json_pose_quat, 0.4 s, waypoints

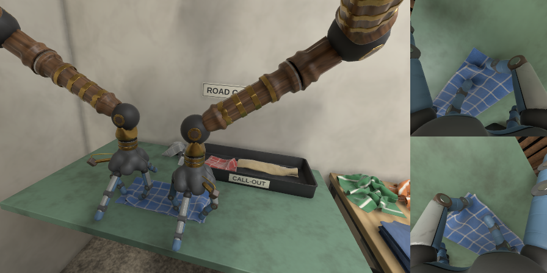R 456 -46 19, 0 0 -100, -3 100 0, 42, tips 0 -31 179, 144 0 160, -1 31 178, -145 0 158. L 480 186 20, 0 1 -100, 9 100 1, 52, tips 0 36 179, 146 0 157, -1 -35 179, -145 0 159. Base. Camera -42 -196 485, 90 22 -36, 26 -96 6
{"right": {"position": [0.456, -0.046, 0.019], "rotation": [0.000, 0.016, -1.000, 0.001], "gripper": 0.042, "thumb": [0.000, -0.031, 0.179], "index": [0.144, 0.000, 0.160], "middle": [-0.001, 0.031, 0.178], "ring": [-0.145, 0.000, 0.158]}, "left": {"position": [0.480, 0.186, 0.020], "rotation": [0.002, 0.044, 0.999, 0.004], "gripper": 0.052, "thumb": [0.000, 0.036, 0.179], "index": [0.146, 0.000, 0.157], "middle": [-0.001, -0.035, 0.179], "ring": [-0.145, 0.000, 0.159]}, "base": [0.000, 0.000, 0.000]}

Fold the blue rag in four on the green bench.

{"right": {"position": [0.445, -0.047, 0.018], "rotation": [0.002, 0.016, -1.000, 0.002], "gripper": 0.045, "thumb": [0.000, -0.032, 0.179], "index": [0.147, 0.000, 0.156], "middle": [0.001, 0.032, 0.179], "ring": [-0.146, 0.000, 0.157]}, "left": {"position": [0.469, 0.187, 0.018], "rotation": [0.000, 0.044, 0.999, 0.003], "gripper": 0.056, "thumb": [0.000, 0.038, 0.179], "middle": [0.000, -0.037, 0.180], "ring": [-0.147, 0.000, 0.157]}}
